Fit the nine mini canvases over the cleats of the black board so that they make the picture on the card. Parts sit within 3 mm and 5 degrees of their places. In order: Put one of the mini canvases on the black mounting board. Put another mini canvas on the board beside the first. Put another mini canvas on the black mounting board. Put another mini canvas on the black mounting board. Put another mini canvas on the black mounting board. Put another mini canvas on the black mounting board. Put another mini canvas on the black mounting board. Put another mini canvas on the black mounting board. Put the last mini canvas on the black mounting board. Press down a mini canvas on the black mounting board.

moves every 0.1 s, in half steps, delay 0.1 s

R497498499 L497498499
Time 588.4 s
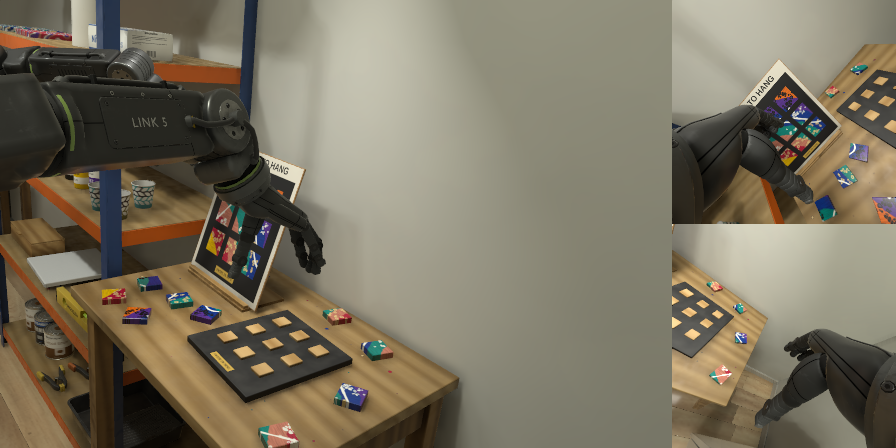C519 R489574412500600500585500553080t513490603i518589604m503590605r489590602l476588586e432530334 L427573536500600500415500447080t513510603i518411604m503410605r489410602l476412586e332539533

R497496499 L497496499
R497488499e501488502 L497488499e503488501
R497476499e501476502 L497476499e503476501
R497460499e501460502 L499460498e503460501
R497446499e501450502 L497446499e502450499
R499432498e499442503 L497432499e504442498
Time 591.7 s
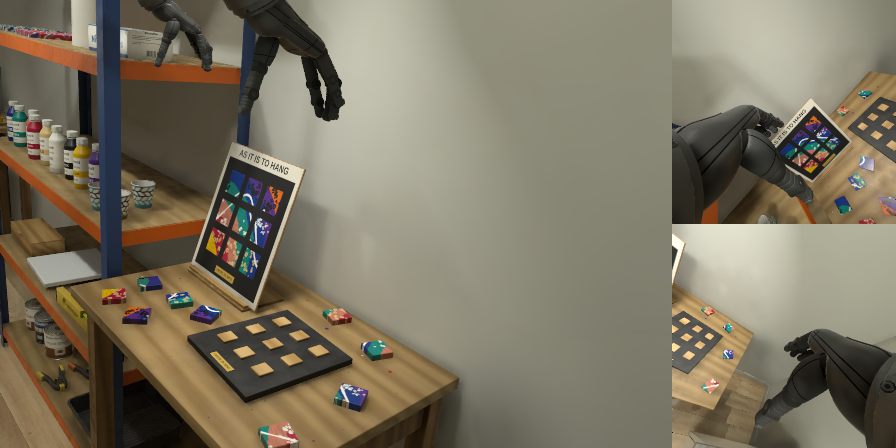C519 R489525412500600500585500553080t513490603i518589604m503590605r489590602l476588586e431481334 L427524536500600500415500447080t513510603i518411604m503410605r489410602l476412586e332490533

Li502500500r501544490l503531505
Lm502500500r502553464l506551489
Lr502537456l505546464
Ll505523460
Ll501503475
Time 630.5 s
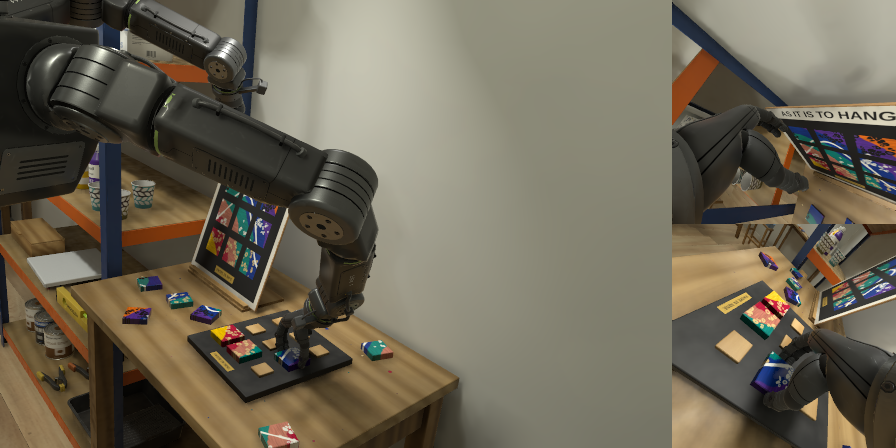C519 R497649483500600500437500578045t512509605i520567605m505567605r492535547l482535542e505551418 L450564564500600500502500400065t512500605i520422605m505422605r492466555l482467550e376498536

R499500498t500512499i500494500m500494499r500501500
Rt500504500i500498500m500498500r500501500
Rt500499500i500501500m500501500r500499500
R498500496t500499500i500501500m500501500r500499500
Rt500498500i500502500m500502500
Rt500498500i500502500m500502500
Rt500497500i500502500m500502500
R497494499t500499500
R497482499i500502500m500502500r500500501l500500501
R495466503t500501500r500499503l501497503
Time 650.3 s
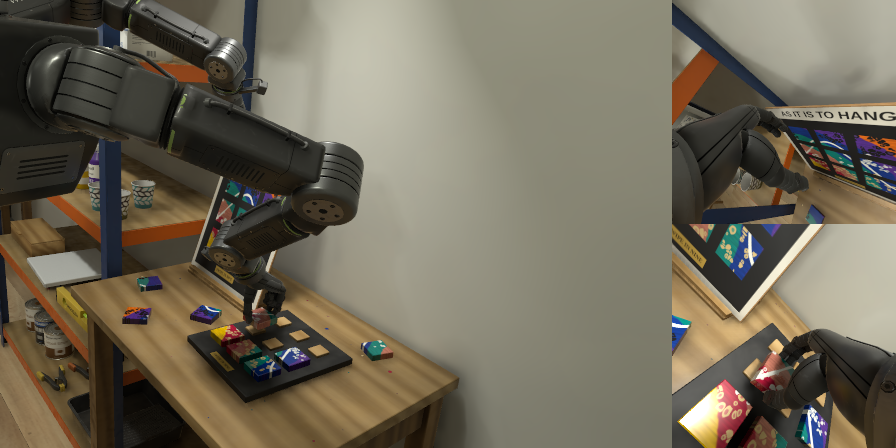C519 R478641505499600499569501572045t513511604i520569605m505568605r492535547l482535542e503552440 L450564564500600500502500400065t512500605i520422605m505422605r492466555l482467550e376498536

R487512518502522499500
R493508508
hold
hold
hold
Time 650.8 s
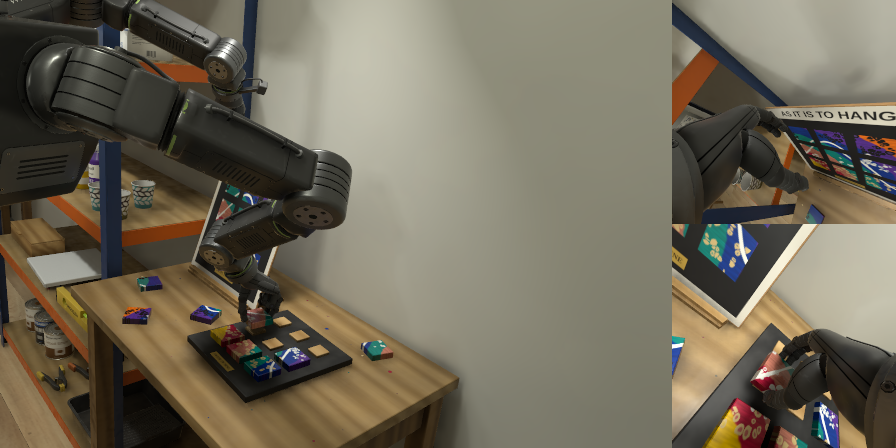C519 R476643508500600500578500563045t514511604i520569605m505568605r492536547l482535542e500557446 L450564564500600500502500400065t512500605i520422605m505422605r492466555l482467550e376498536

R497506499
R497514499500498500500
R497522499
R497526499t500516498r500501500
R497524499
R496522497
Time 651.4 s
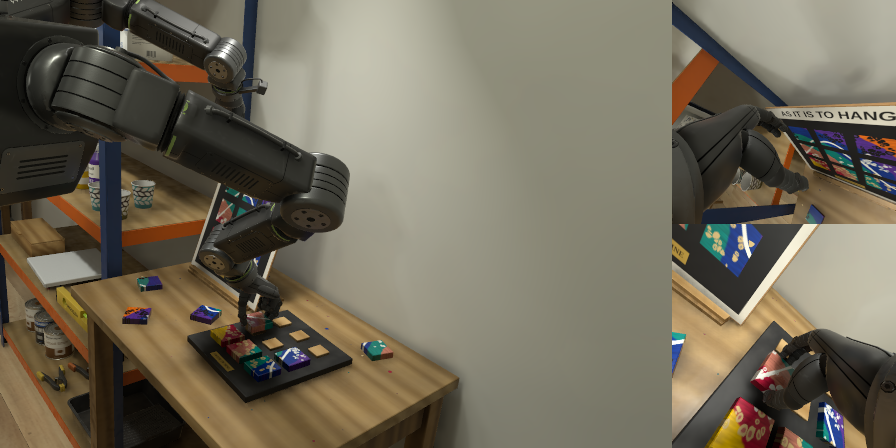C519 R476646509500600500577500564045t514511604i520569605m505568605r492536547l482535542e499558447 L450564564500600500502500400065t512500605i520422605m505422605r492466555l482467550e376498536

R497516499
R497510499
R497506499
hold
hold
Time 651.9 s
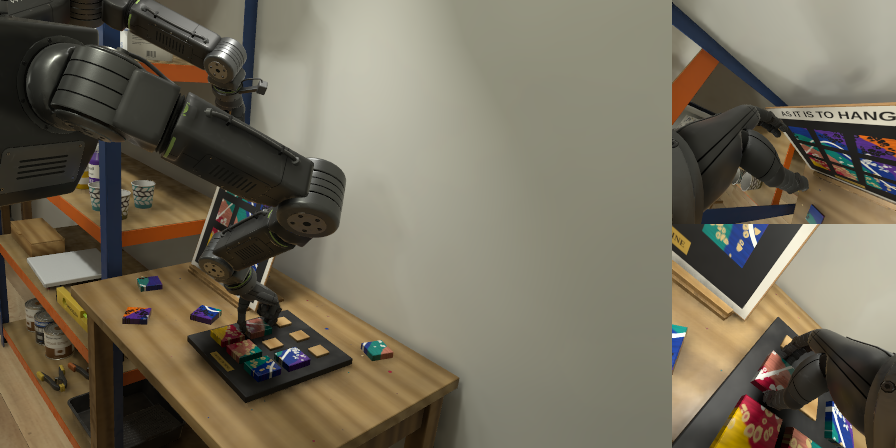C519 R476649508500600500577500564045t513511604i520569605m505568605r492536547l482535542e498560447 L450564564500600500502500400065t512500605i520422605m505422605r492466555l482467550e376498536

hold
Rt500508499i499496500m500496499
Rt501500500i500500501m500499500
Rt500499500i500501500m500501500
Rt500499500i500502500m500502500
Rt500498500i500502499m500502500
Rt500498500i500503500m500503500
Rt500498500i500501500m500502500
Rm500501500r500500501l500499501
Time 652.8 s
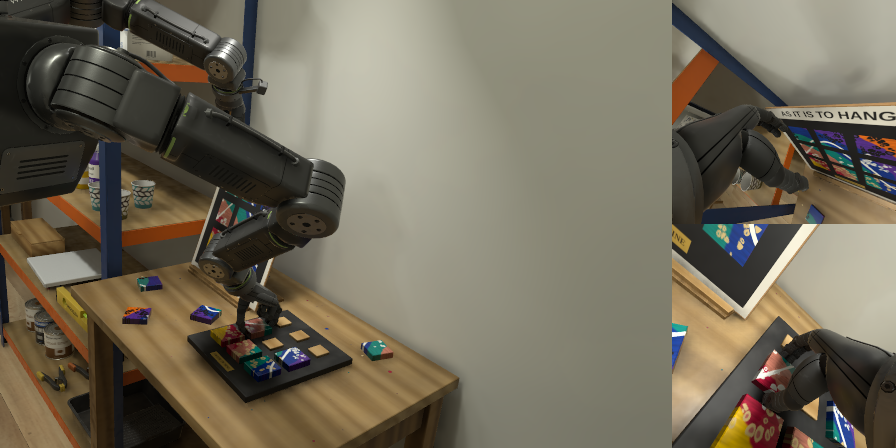C519 R476650508500600500577500564052t513507604i520573605m505572605r492536547l482535542e498561447 L450564564500600500502500400065t512500605i520422605m505422605r492466555l482467550e376498536

R497492499r500498505l500498504
R497480499
R490462503500508500500r500500503
R477444512500522500500t499500500r500500503e498484523
R456444523500538500500l501500501e484488556
R437462530498552501500l501500501e460456624
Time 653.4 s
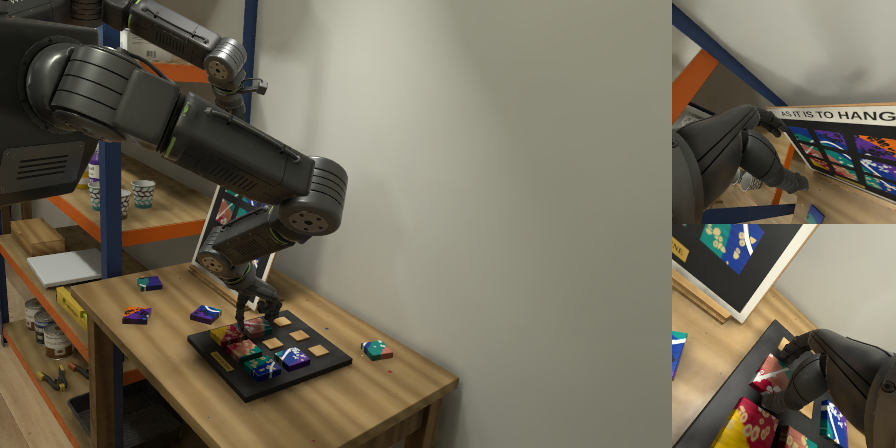C519 R475645509499600500579500561053t513507604i520572605m505572605r492535552l481533546e498559447 L450564564500600500502500400065t512500605i520422605m505422605r492466555l482467550e376498536

R428482535498562501500t500496500i500504500m500504500r500500502l501500501e428432674
R424494541499572498500t500493500i500506500m500506500l500500501e398420694
R426498545497578495500l500500501e379434675
R425500546497580495500i500503500r500499501l500500501e367454647
R421502543498580496500l500500501e368476615
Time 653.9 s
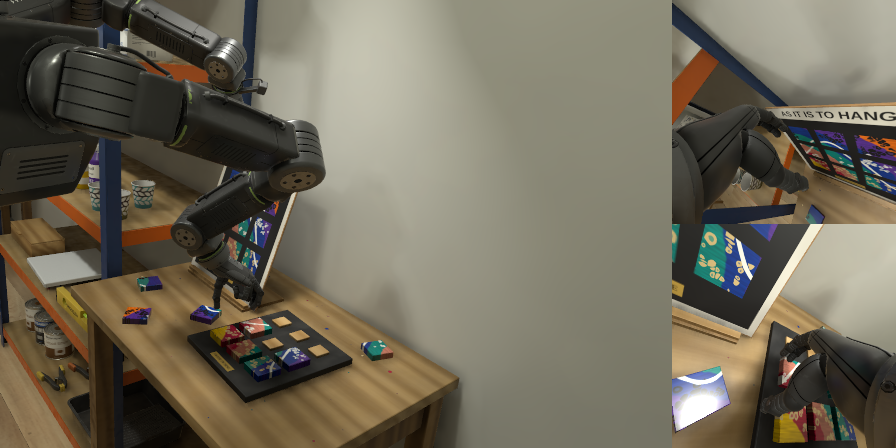C519 R462642516498600500597502526063t512501605i520577605m505577605r492535555l482533548e486549475 L450564565500600500502500400065t512500605i520422605m505422605r492466555l482467550e376498536

R422508540499574498500l500500501e378496586
R431516536499564498500l500500502e392512560
R445524528500550500500e417524536
R462526517500534500500e438530523
R478522509e464526509
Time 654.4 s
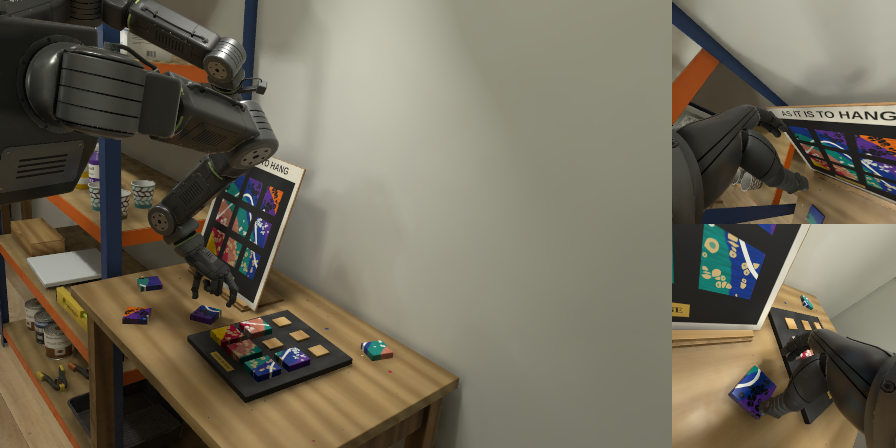C519 R449644523500600500598500480066t512500604i520579605m505578605r492534555l482533550e464548491 L449564564500600500502500400065t512500605i520422605m505422605r492466555l482467550e376498536

R488514504
R496508500502504499500
hold
hold
hold
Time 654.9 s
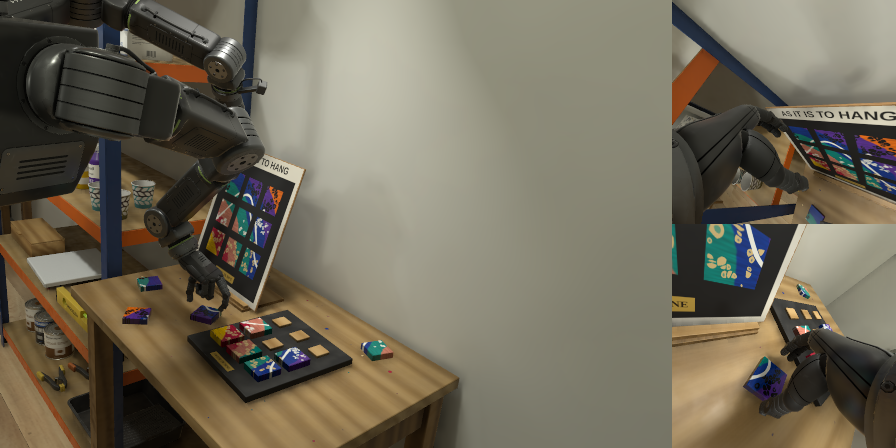C519 R446647525500600500596500472066t512500604i520579605m505578605r492534555l482533550e460551492 L450564564500600500502500400065t512500605i520422605m505422605r492466555l482467550e376498536

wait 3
R501500497
hold
hold
R500498496
hold
hold
R499498498
R499500498
R499506498
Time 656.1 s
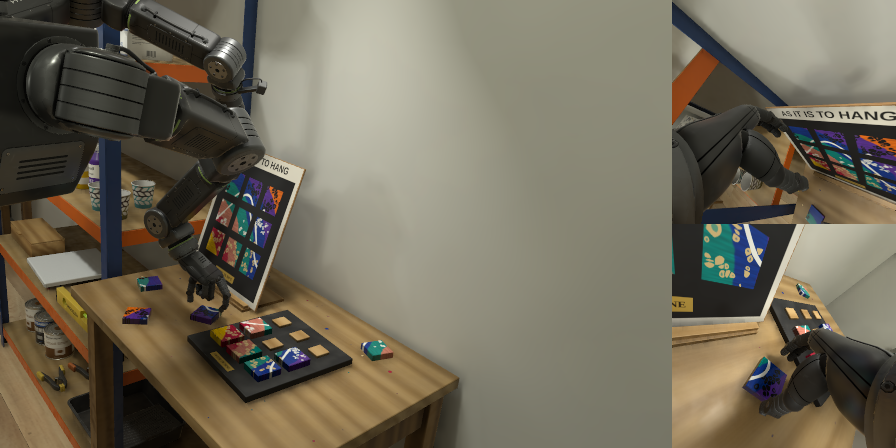C519 R446647524500600500596500472066t512500604i520579605m505578605r492534555l482533550e460551492 L450564565500600500502500400065t512500605i520422605m505422605r492466555l482467550e376498536

R497514499
R497522499500498500500e494526492
R499526498t500504500i500496500m500496500e493532490
R498526496t500510500i500491500m500490500e495532489
R501522497t500512500i500488500m500488500
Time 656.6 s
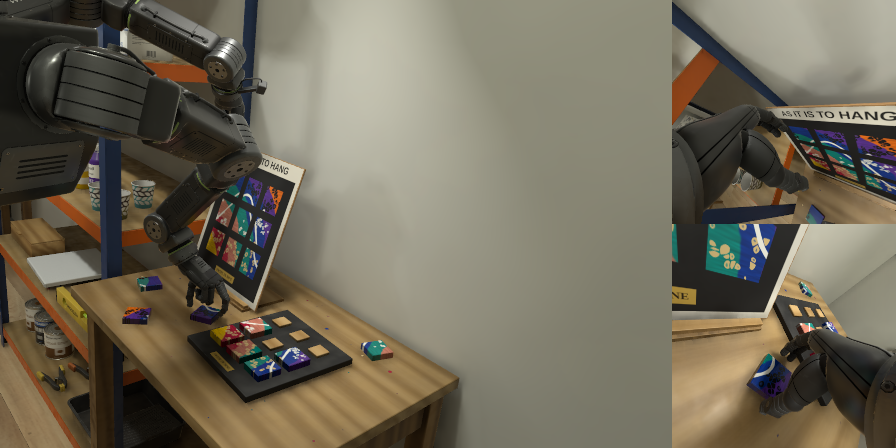C519 R446651525500600500596500472062t513502604i520576605m505576605r492534555l482533550e459554492 L450564565500600500502500400065t512500605i520422605m505422605r492466555l482467550e376498536

Rt500503500i500499500m500499500
R499506498t500508500i500497500m500497500r500500499l500500499
Rt501513499i499495500m500495499r500500497l501500498
Rt501516498i499492499m500492498
Rt501515498i499491499m500491498l501500498
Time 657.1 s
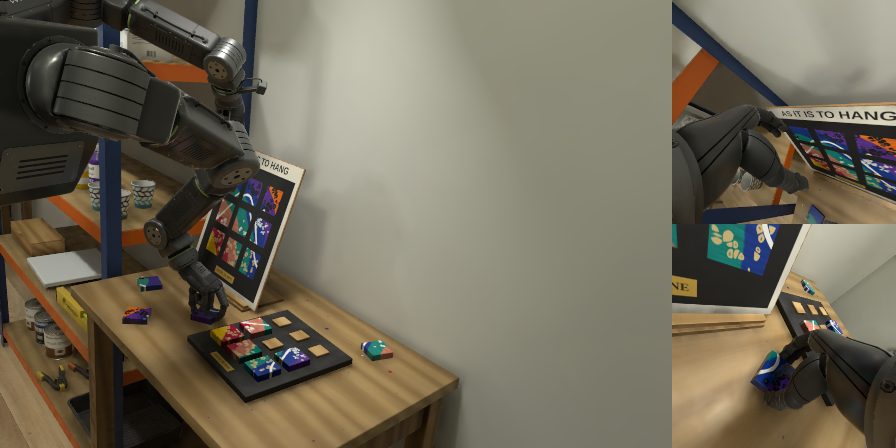C519 R446653524500600500596500472046t513511605i520569606m505569605r492534554l482533549e459557491 L450564565500600500502500400065t512500605i520422605m505422605r492466555l482467550e376498536

Rr500500498l500500498
Rr500500498
Rr500500498l500500498
R499494498
R499480498t500515498r500500498l500501498
R501460497500496500500e514462509
R511428495500486500500e531428511
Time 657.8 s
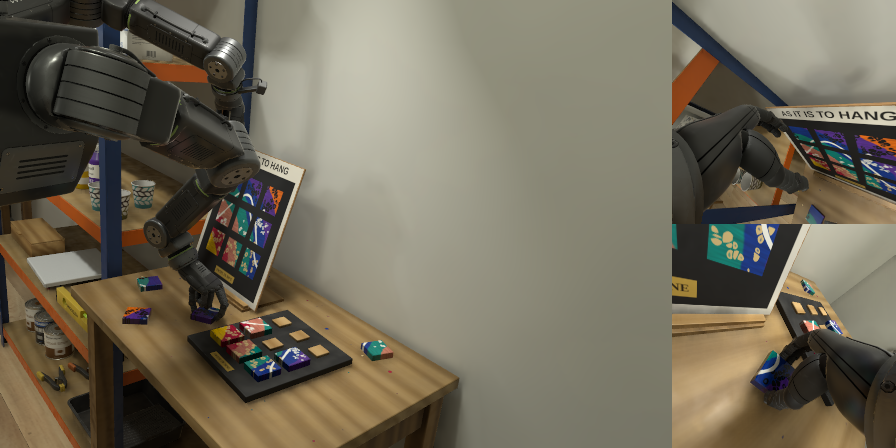C519 R446653524500600500596500472045t513511605i520569605m506569605r492533550l482533546e459557491 L450564565500600500502500400065t512500605i520422605m505422605r492466555l482467550e376498536

R522410491500468500500r500501498l500501498e547406507
R541422483500444500500e559406497
R557448475498424501500e576428477
R567476472497410499500e592462452
R571490472497402499500r499501499e603482433
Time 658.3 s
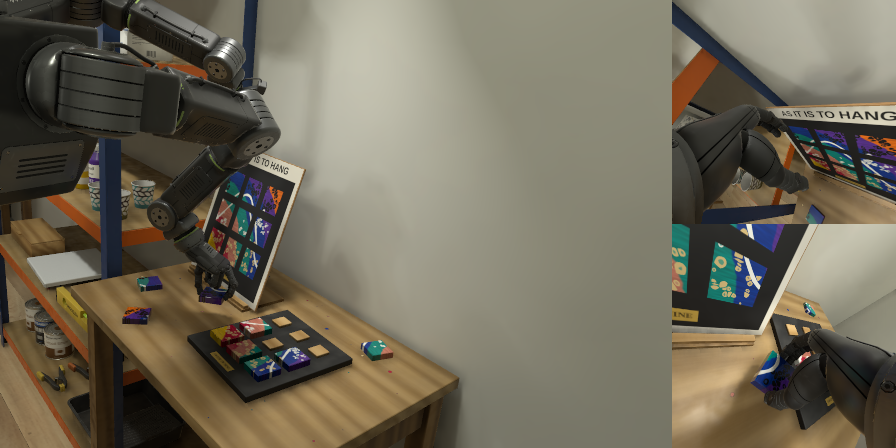C519 R451640523500600501600500496045t512511605i520569605m506569605r492534548l482535543e468542491 L449564565500600500502500400065t512500605i520422605m505422605r492466555l482467550e376498536

R571498472500400500500e608492417
R571500472500398500500e611500400
R569500471501398502500e610506382
R570500471500398500500e607508366
R570500471503398501500e597508356
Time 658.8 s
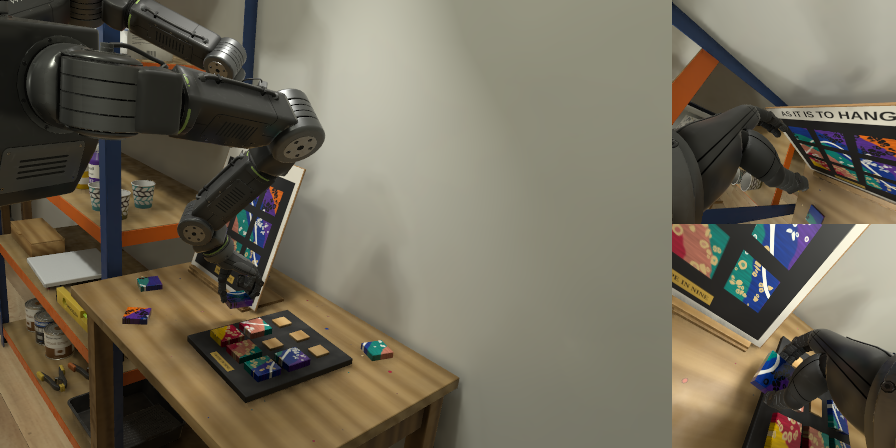C519 R465639518500600499582501557045t512511605i520569605m506569605r491535547l482535543e488540476 L450564564500600500502500400065t512500605i520422605m505422605r492466555l482467550e376498536

R573500471502398499500e582506354
R573502471502398499500e564496370
R576500472502398499500e546482397
R576500472503398501500e531474425
R574500473503398501500
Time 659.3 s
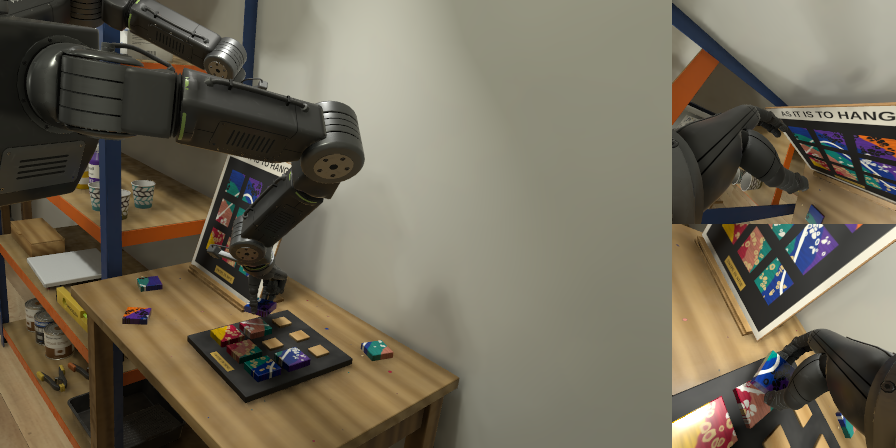C519 R478639513500600499529501596045t512511605i520569605m506569605r491535547l482535543e503540451 L450564564500600500502500400065t512500605i520422605m505422605r492466555l482467550e376498536

R573500471501398502500
R570502471500402500500
R567504472500408500500
R559508474500420500500
R545512479500436500500e495540496
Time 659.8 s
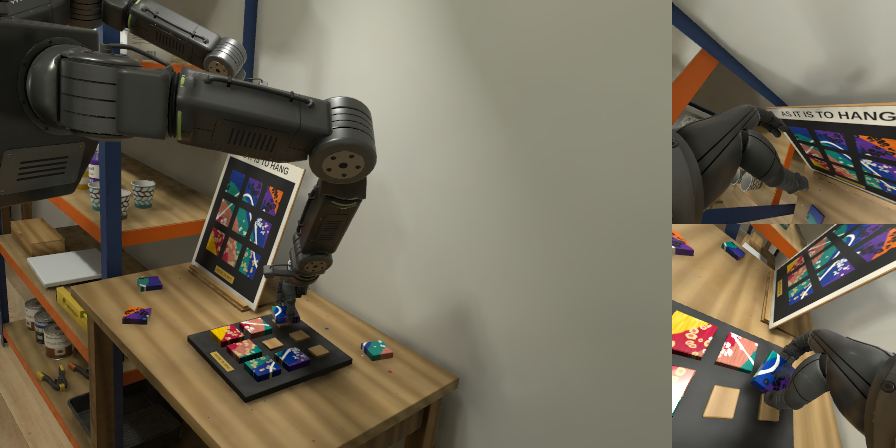C519 R492640509500600500465500594045t512511605i520569605m506569605r491535547l482535543e506537442 L450564564500600500502500400065t512500605i520422605m505422605r492466555l482467550e376498536

R533514485500454500500e494540496
R520514490497472499500e493534499
R511510495e495528498
R503506496499494498500e496518502
hold
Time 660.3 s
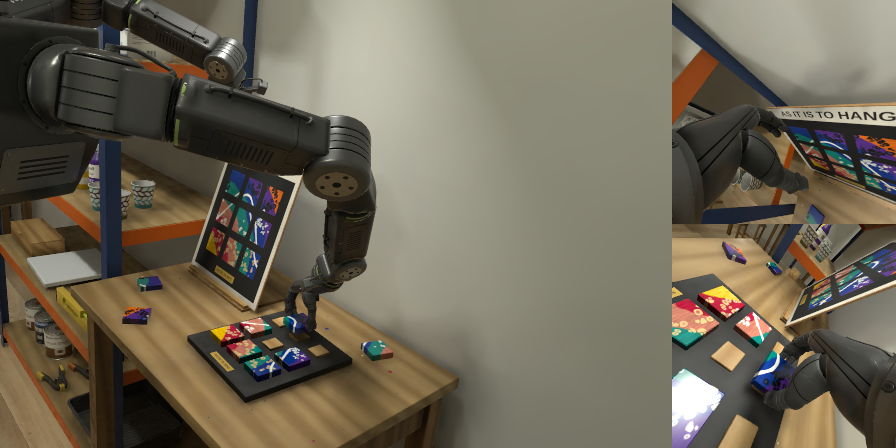C519 R499643506500600500438500578045t512511605i520569605m506569605r491535547l482535543e505544441 L450564564500600500502500400065t512500605i520422605m505422605r492466555l482467550e376498536

hold
hold
R497498499500500500500
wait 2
R497504499
R497514499
R498522501
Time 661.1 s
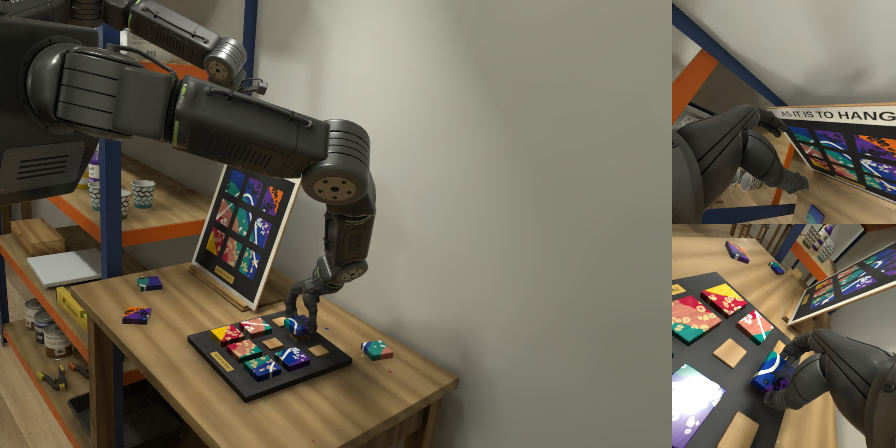C519 R499643506500600500437500578045t512511605i520569605m506569605r491535547l482535543e505545441 L450564564500600500502500400065t512500605i520422605m505422605r492466555l482467550e376498536

R498524501t502515498i500492500m499492499r500501500
R496524500
R496520500
R497516499
R497510499
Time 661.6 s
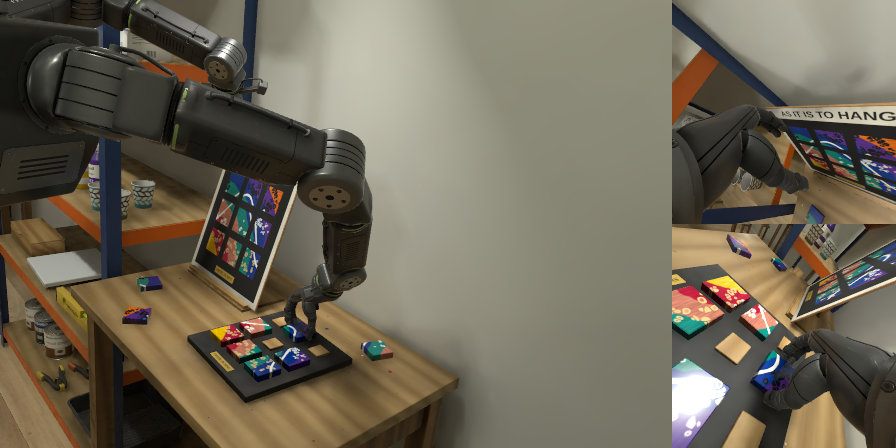C519 R499648506500600500437500577045t513511605i520569606m505568605r491536547l482535543e504549442 L450564564500600500502500400065t512500605i520422605m505422605r492466555l482467550e376498536

hold
hold
R497500499
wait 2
Rt500512498i500494499m500495499
Rt500504500i500498500m500498500
Rt500499500i500501500m500501500
Rt500499500i500502500m500501500
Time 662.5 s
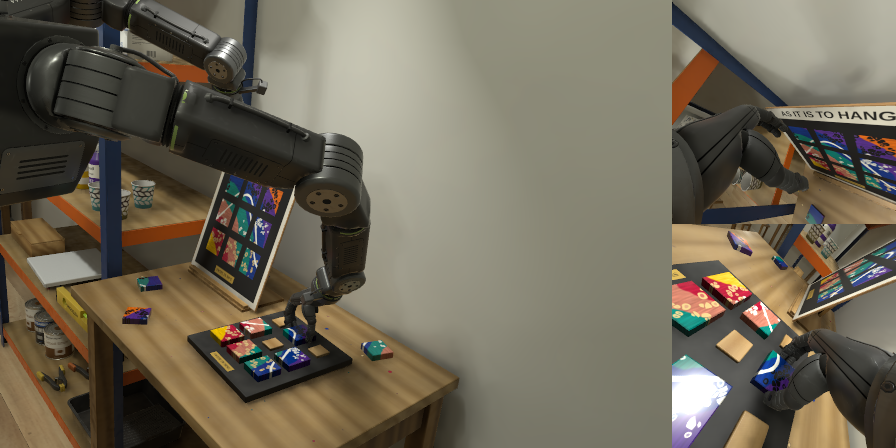C519 R499649506500600500437500578047t513509605i520569606m505569605r491536547l482535543e503550443 L450564564500600500502500400065t512500605i520422605m505422605r492466555l482467550e376498536

Rt500499500i500502500m500502500
Rt500498500i500502500m500502500
R497496499m500502500
R497484499r500500501l500500501
R493470499r500500503l500500502
R476448506r500499503l500499502
R452436511500502500500r500498505l501498504
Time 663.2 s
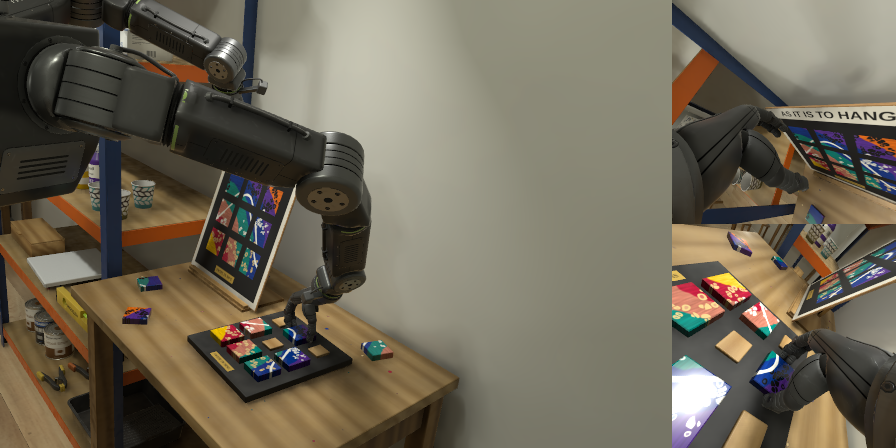C519 R499648506500600500437500578052t513507605i520572606m505572605r492536548l482535544e504549442 L450564564500600500502500400065t512500605i520422605m505422605r492466555l482467550e376498536

R417444522r500499503l500499503
R388462531500504500500t500497500i500503500m500503500r500500503l500500503
R368480536500506500500t500493500i500507500m500507500r500500502l500500502
R359492541500508500500
R356498543r500500502
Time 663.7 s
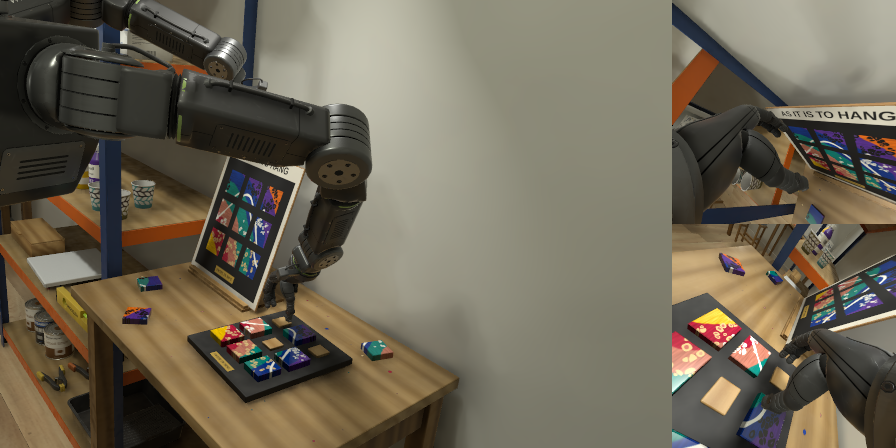C519 R485640511501600500438500579058t513504605i520575606m505575605r492534553l482533548e505539446 L450564564500600500502500400065t512500605i520422605m505422605r492466555l482467550e376498536

R357502545500506500500l500500501
R357502549500506500500r500500501
R359502554500508500500
R361504558500508500500
R362504564500508500500
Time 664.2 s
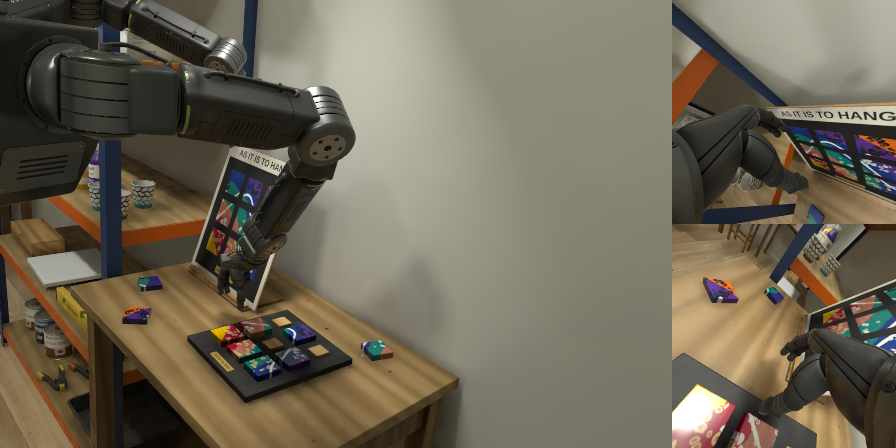C519 R458640520501600500442501582066t513500605i520579606m505579605r492534555l482533550e496536466 L450564564500600500502500400065t512500605i520422605m505422605r492466555l482467550e376498536

R366504571500506500500l501500500
R369502577501508502500
R373502581e396516583
R375502585502508499500e394526573
R378504586502506499500e393528562
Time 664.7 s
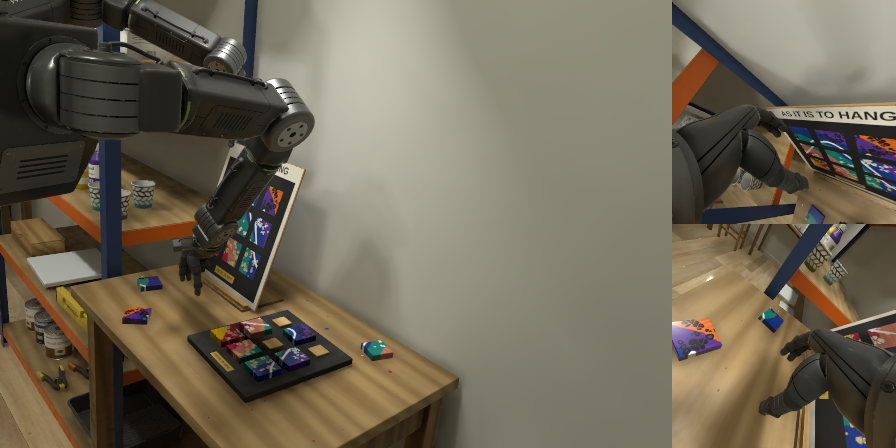C519 R433641534500600499446501584066t513500605i520579606m505579605r492534555l482533550e478537485 L450564565500600500502500400065t512500605i520422605m505422605r492466555l482467550e376498536

R382506585502508499500e389532555
R391510581e391536545
R404516572503506501500e398538533
R423520555e414542522
R446524539e436542511
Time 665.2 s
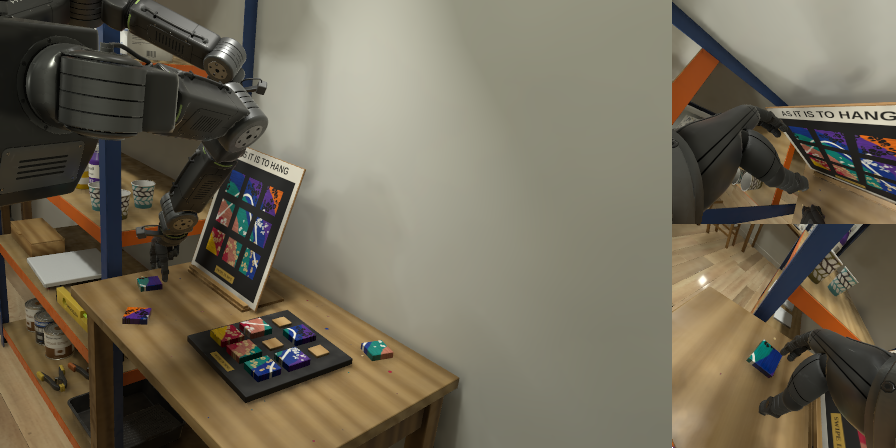C519 R412643550500600499450501587066t513500605i520579606m505579605r492534555l482533550e458542496 L449564565500600500502500400065t512500605i520422605m505422605r492466555l482467550e376498536

R469522523e461538502
R486516512502502499500e480526497
Re492518497
hold
hold
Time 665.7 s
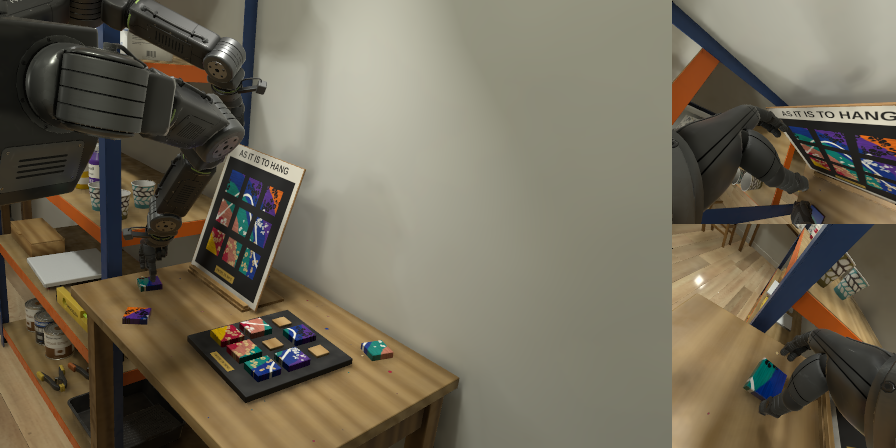C519 R405647555500600500451500587066t513500605i520579606m505579605r492534555l482533550e449548497 L449564565500600500502500400065t512500605i520422605m505422605r492466555l482467550e376498536

hold
hold
R500506496
R502514495
R502522495
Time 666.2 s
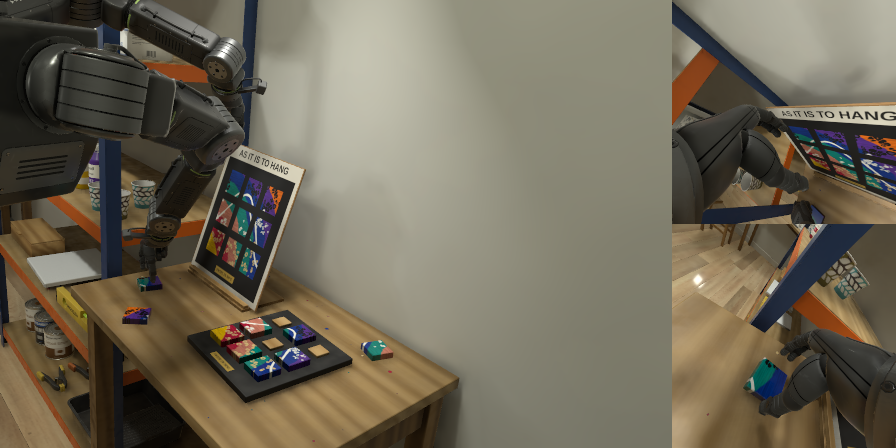C519 R405648555500600500451500587066t513500605i520579606m505579605r492534555l482533550e450549497 L449564565500600500502500400065t512500605i520422605m505422605r492466555l482467550e376498536

R503528496t500502500i500499500m500497500e495532489
R501528497t500508500i500493500m500492500e493534490
R501524497t500512500i500489500m500488500e493532490
Rt500511500i500490500m500490500
Rt500504500i500497500m500495500
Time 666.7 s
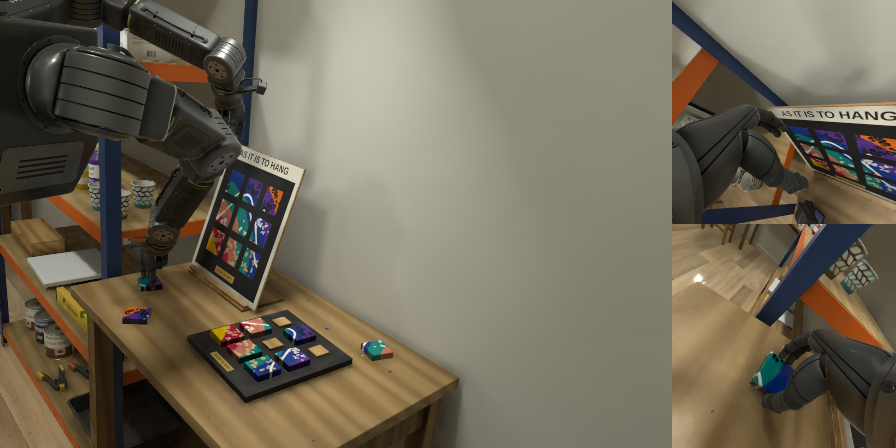C519 R405653555500600500451500587049t513508605i520570606m505570605r492534555l482533550e449554495 L449564565500600500502500400065t512500605i520422605m505422605r492466555l482467550e376498536

R500504496t500499500m500499500
R500502496t500506499i499498499m500497499
Rt500512499i499494499m500494499r500500498l500500498
Rt500516498i499493499m500493498
Rr500500498
Rt501516498i500492499m500491498r500500498l501500498
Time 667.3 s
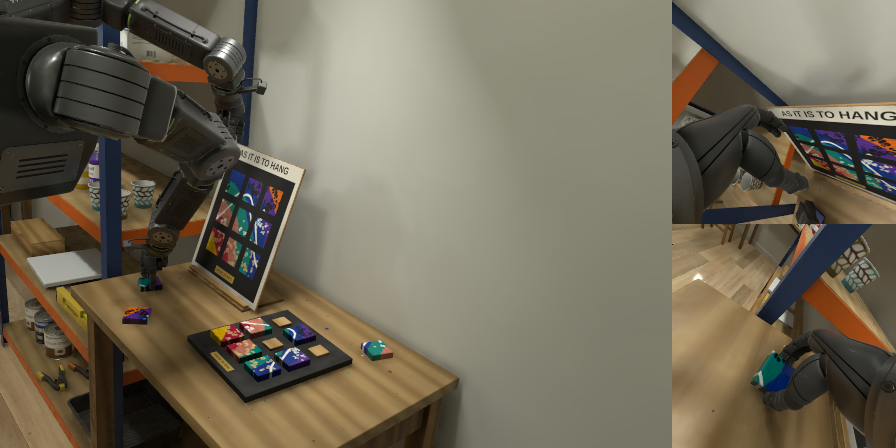C519 R405653555500600500451500587045t513510604i520568605m505568605r492534553l482533548e449555495 L450564565500600500502500400065t512500605i520422605m505422605r492466555l482467550e376498536

R498496496r500500498
R498486496r500500498l501500498
R500470496r500500498l500500498e521482501
R509442486e554468495
R522418473r500500498l500500498e588462484
R544418446498498501500e623474459
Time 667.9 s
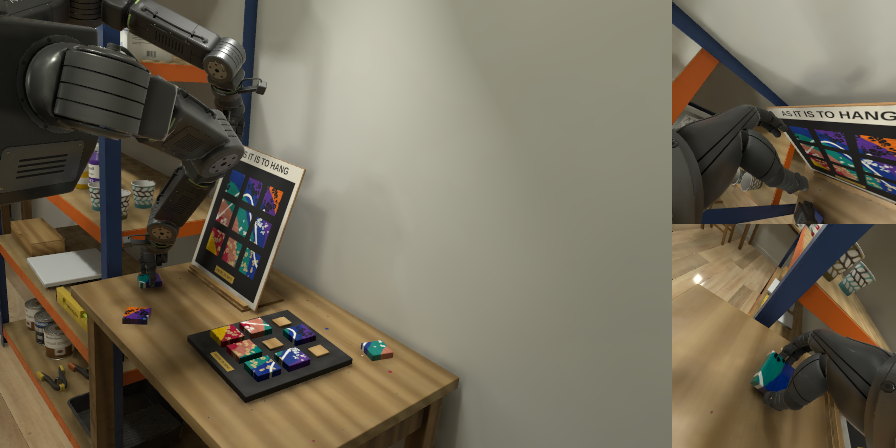C519 R405650555501600500451500587045t513510604i520568605m505568605r492534550l482533545e452553495 L449564565500600500502500400065t512500605i520422605m505422605r492466555l482467550e376498536

R565434417499494503500i499493500r500501498l500501499e644492430
R584458396501492502500
R596478385501492502500
R602492384500492500500
R608500386498492501500r500501499l500501499
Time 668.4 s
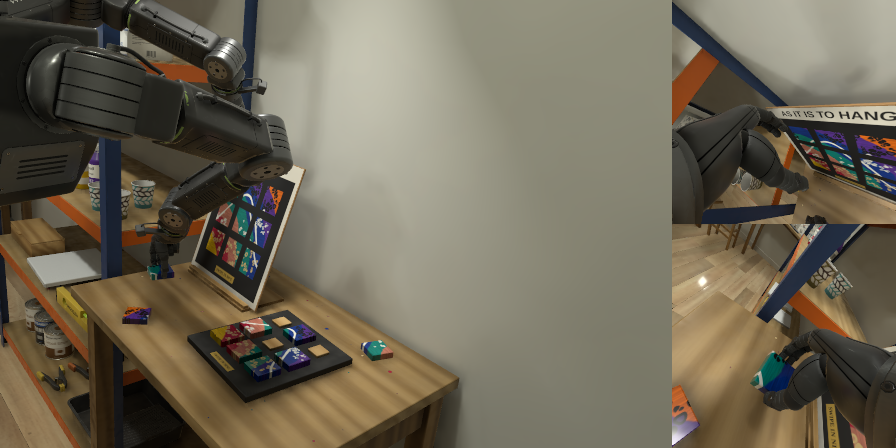C519 R417639541500600501449500586045t513510604i520568605m505568605r492535548l482534544e477551483 L450564564500600500502500400065t512500605i520422605m505422605r492466555l482467550e376498536

R616502398498490501500
R624504409498490501500
R634504424497490499500
R642504440497492499500
R648504460497492499500
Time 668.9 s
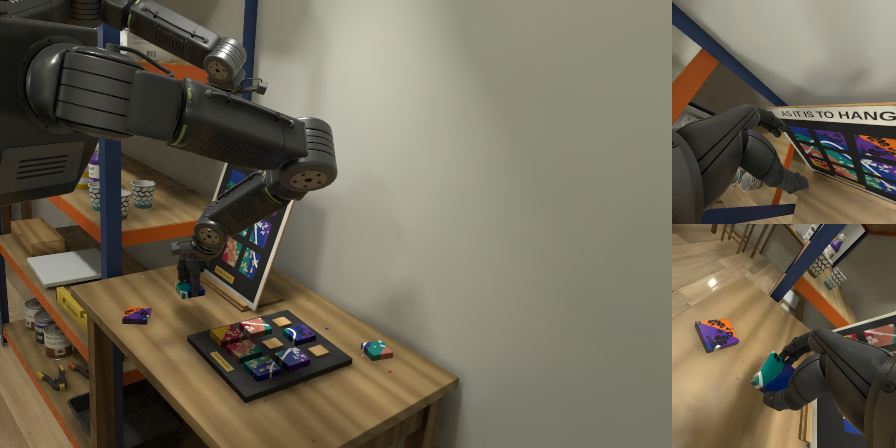C519 R440639523500600501444499583045t513510604i520568605m505568605r492536547l482535543e495547464 L450564564500600500502500400065t512500605i520422605m505422605r492466555l482467550e376498536

R652504476498492501500
R653502491500492500500e505440506
R652502498500492500500e504464500
R642504501e505492493
R625508498496494497500e504510494
